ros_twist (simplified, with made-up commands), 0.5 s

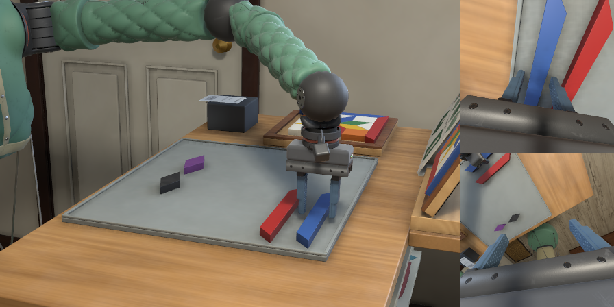R 774 -80 448, 0 0 -100, 0 -100 0, 110. L 1021 132 35, 0 0 -100, -94 -34 0, 45. Camera 1659 -901 508, -60 74 -29, 77 63 0

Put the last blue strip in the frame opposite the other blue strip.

right_twist: {linear: {x: 0.000, y: 0.000, z: 0.000}, angular: {x: 0.00, y: 0.00, z: 0.00}}
right_gripper: {position: 0.110}
left_twist: {linear: {x: 0.001, y: 0.002, z: -0.002}, angular: {x: 0.00, y: 0.00, z: 0.00}}
left_gripper: {position: 0.019}
